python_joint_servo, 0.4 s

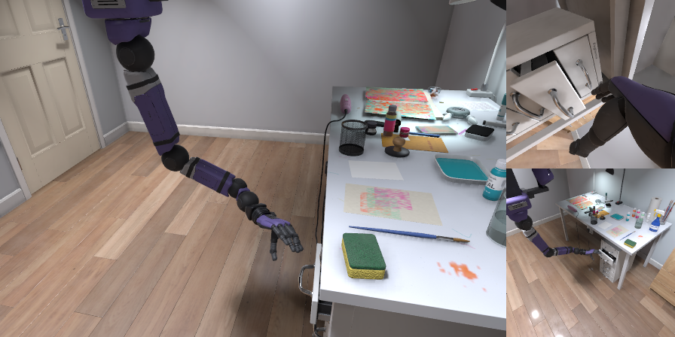R joints -1 7 66 46 5 -11, 525 -210 88, 35 -68 -64, 70 -27 66, 93, tips 15 -10 122, 21 103 119, 4 105 123, -13 105 119, -28 102 98. Torso joints 94. Base. Camera 610 -987 803, -20 86 -47, 98 22 -2
arm.servo_j([-0.017, 0.125, 1.157, 0.807, 0.086, -0.190])
arm.gripper.move(0.093)
arm.move_thumb(0.015, -0.010, 0.122)
arm.move_index(0.021, 0.103, 0.119)
arm.move_middle(0.004, 0.105, 0.123)
arm.move_ring(-0.013, 0.105, 0.119)
arm.move_little(-0.028, 0.102, 0.098)
torso.move(0.094)
base.move(0.000, 0.000, 0.000)

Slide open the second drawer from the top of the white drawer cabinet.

arm.servo_j([-0.017, 0.118, 1.188, 0.805, 0.069, -0.207])
torso.move(0.069)
